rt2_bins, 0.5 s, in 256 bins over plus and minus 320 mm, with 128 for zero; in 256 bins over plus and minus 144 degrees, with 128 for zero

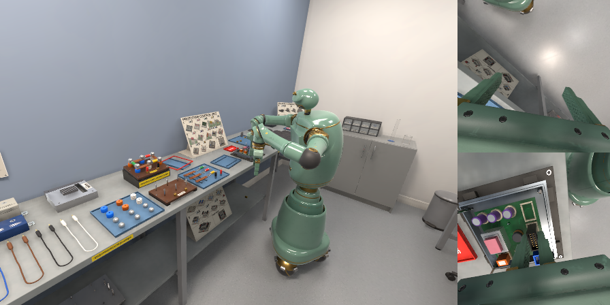R 424 -141 63, 0 -1 -100, -84 55 -1, 15. L 432 331 123, 1 0 -100, -1 100 0, 110. Base. Camera 535 1407 627, 4 -93 -37, -100 -7 7

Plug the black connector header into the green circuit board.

0 128 128 131 128 128 128 255 128 128 128 128 128 128 0 128 128 128
